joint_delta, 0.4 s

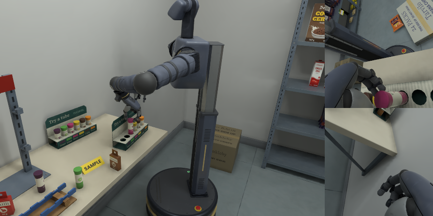R joints -39 53 7 127 52 -45 -12, 321 -300 843, 0 0 -100, 83 56 0, 34, tips 15 13 124, 15 80 125, 7 43 75, -10 40 66, -21 39 59. L joints 82 52 -103 115 -75 79 57, 360 191 933, 19 -17 -97, 98 4 18, 26, tips 14 -24 124, 23 -66 125, 6 -64 125, -10 -43 56, -22 -42 51. Torso joints 764. Base. Camera 285 1366 1502, -7 -92 -39, -100 7 4

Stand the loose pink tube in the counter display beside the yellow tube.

R501499497498499502499500t500500500m500500499r500500500l500500500 L478488476479477469486485t500487497i500504499m500507497r500500500l501501501 T502 B500500500
